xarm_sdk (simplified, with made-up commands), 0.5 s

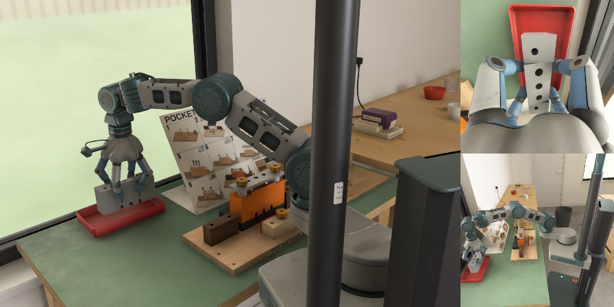R 594 412 79, 9 3 -100, 91 -42 7, 63, tips 0 -40 157, 41 0 157, 0 42 157, -39 0 157. Base. Camera -545 454 609, 89 -27 -37, -31 -95 -4
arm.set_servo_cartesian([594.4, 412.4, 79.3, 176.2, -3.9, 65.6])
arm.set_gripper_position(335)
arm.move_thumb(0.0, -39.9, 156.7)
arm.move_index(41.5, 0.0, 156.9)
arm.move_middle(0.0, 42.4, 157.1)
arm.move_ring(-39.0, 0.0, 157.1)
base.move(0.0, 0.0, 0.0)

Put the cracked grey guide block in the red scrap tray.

arm.set_servo_cartesian([594.0, 411.4, 41.9, 176.2, -3.9, 65.6])
arm.set_gripper_position(257)
arm.move_thumb(0.0, -26.1, 152.4)
arm.move_index(18.5, 3.0, 148.9)
arm.move_middle(2.0, 18.4, 148.1)
arm.move_ring(-17.0, 3.0, 149.1)
